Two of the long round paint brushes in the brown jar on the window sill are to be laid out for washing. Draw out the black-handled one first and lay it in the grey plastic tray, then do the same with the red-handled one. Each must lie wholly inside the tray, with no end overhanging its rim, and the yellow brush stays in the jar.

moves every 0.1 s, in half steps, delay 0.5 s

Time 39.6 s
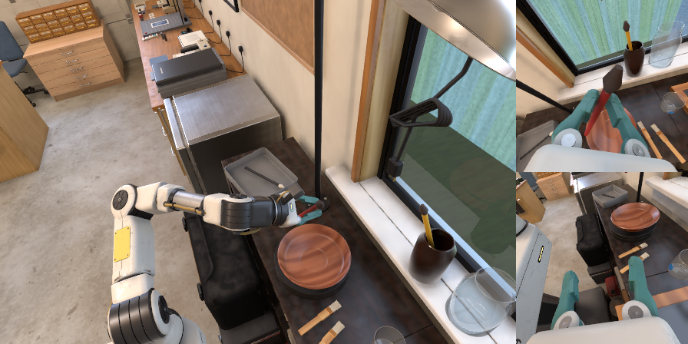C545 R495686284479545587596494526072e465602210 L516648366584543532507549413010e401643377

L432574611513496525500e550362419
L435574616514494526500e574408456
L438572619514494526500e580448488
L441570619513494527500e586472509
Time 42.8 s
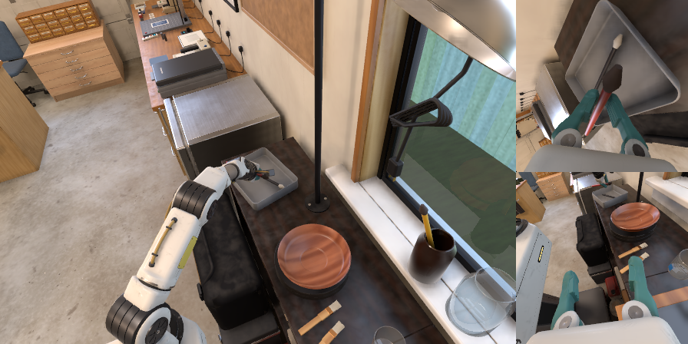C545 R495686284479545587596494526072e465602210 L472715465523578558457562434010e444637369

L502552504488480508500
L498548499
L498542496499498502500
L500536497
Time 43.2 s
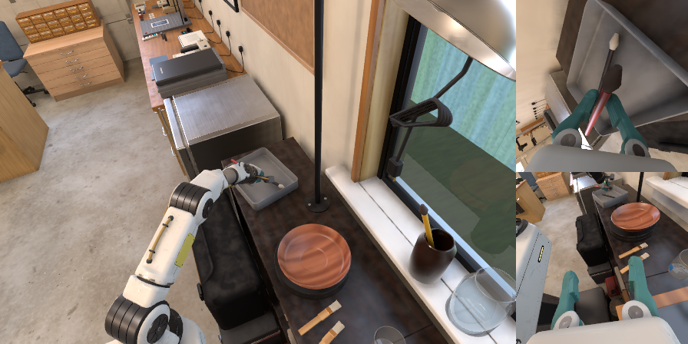C545 R494686284479545587596494526072e465602210 L473723468525576560448562442010e443644372

L500528497
L500520497
L498510496
L497502497501500498512
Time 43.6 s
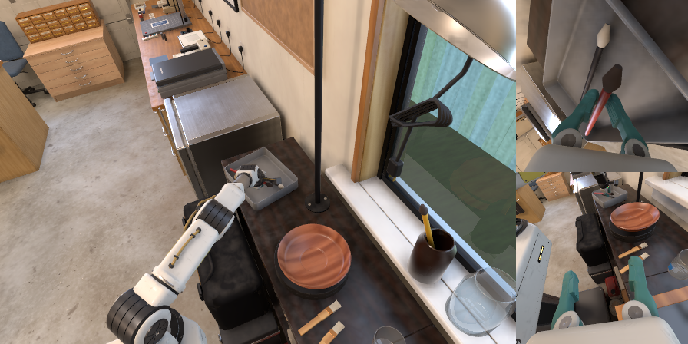C545 R495686284479545587596494526072e465602210 L473734471512583555452553430010e449660372

hold
hold
hold
hold
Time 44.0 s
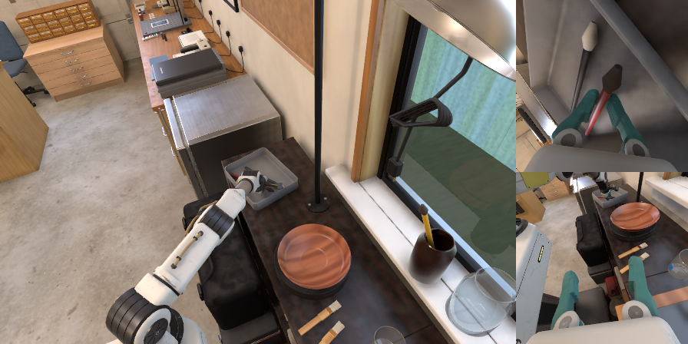C545 R495686284479545587596494526072e465602210 L474741470512583555452553430010e448666372

hold
hold
hold
hold
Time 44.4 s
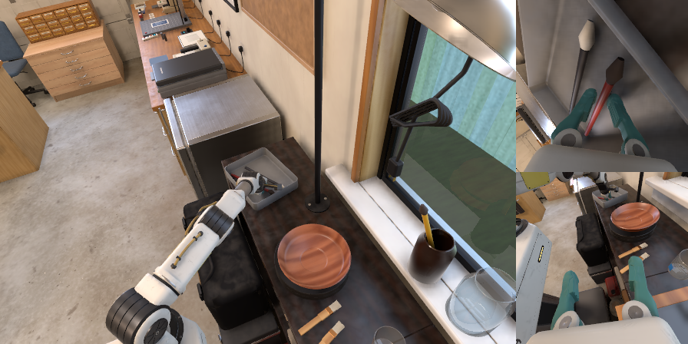C545 R495686284479545587596494526072e465602210 L473742470512583555452553430016e448667372

hold
hold
hold
hold
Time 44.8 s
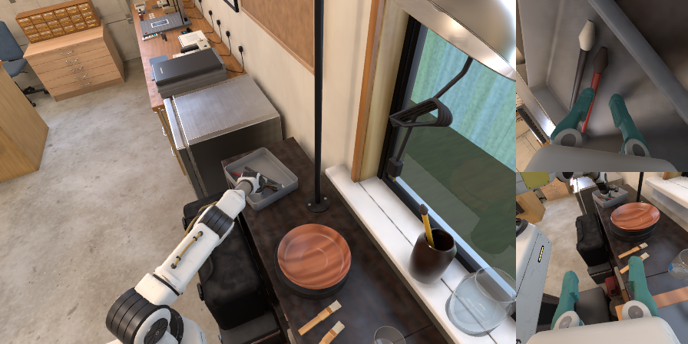C545 R495686284479545587596494526072e465602210 L473742470512583555452553430022e448667372

hold
hold
L500486497
L500470494
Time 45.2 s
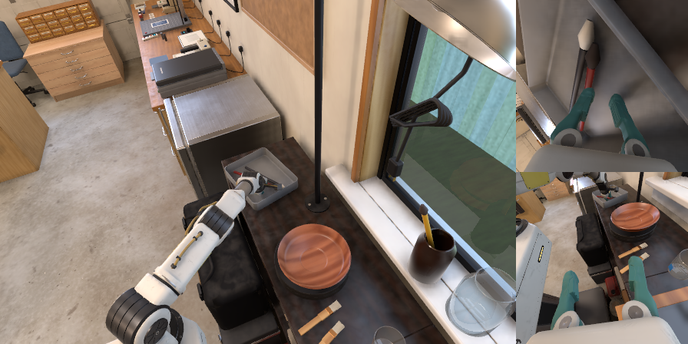C545 R495686284479545587596494526072e465602210 L473742470512583555452553430022e448667372

L496450489
L493432481500500500540
L487414470499500502540e521406470
L484404457499500502540
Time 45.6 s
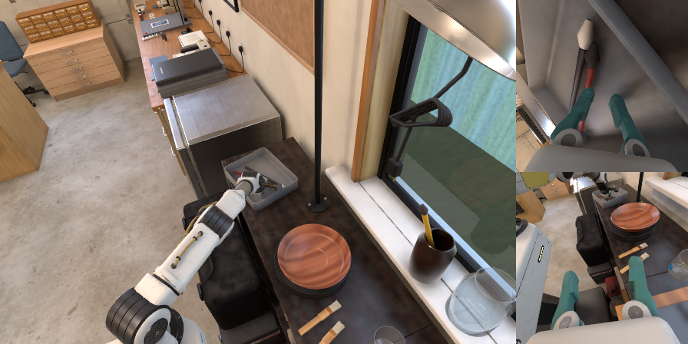C545 R495686284479545587596494526072e465602210 L473741470512583555452553430022e448667372

L480400447500498500540
L478406443500498500538
L478418446
L480434453
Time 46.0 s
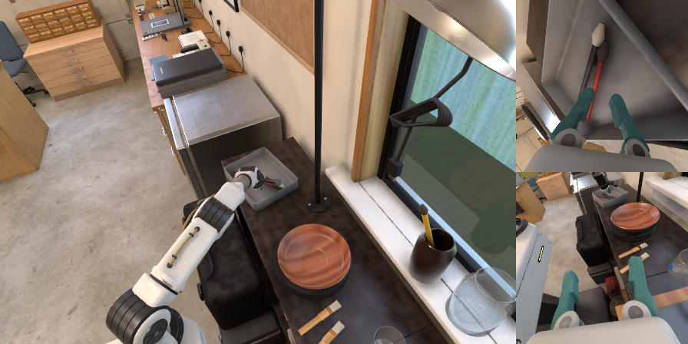C545 R495686284479545587596494526072e465602210 L473731468512582555452554431022e450657371

L484454464
L487470475
L493484486
hold
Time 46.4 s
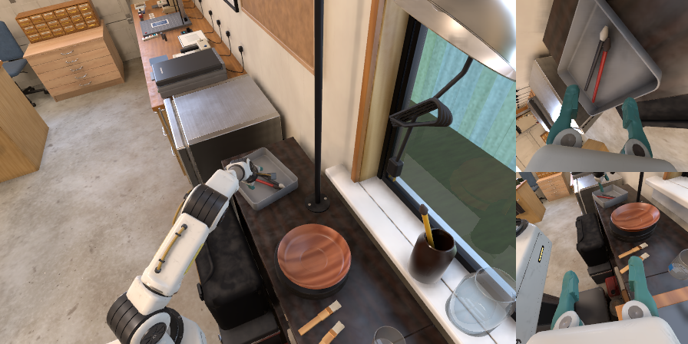C545 R495686284479545587596494526072e465602210 L470715460512582556452554431062e451635362

hold
hold
hold
hold
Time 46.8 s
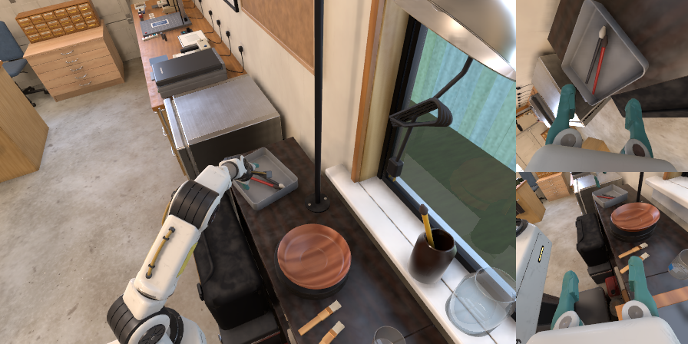C545 R495686284479545587596494526072e465602210 L467704452512582556452554430072e450624356

hold
hold
hold
hold
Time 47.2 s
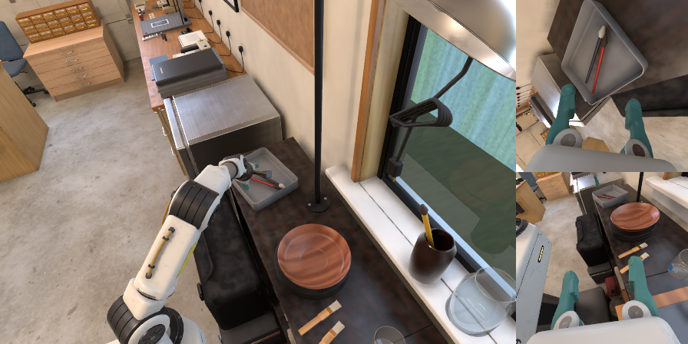C545 R495686284479545587596494526072e465602210 L466704452512583555452553430072e450623355

hold
hold
hold
hold
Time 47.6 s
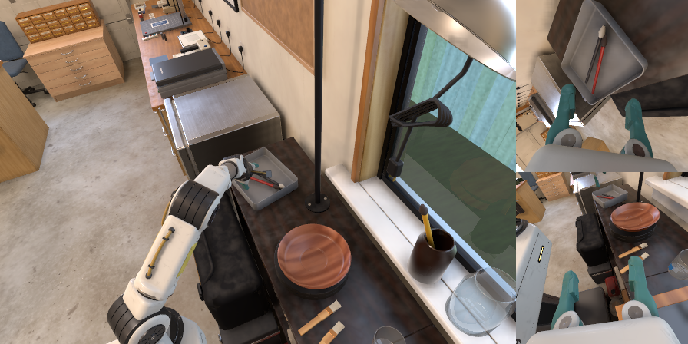C545 R495686284479545587596494526072e465602210 L466704452512583555452553430072e450623355

done
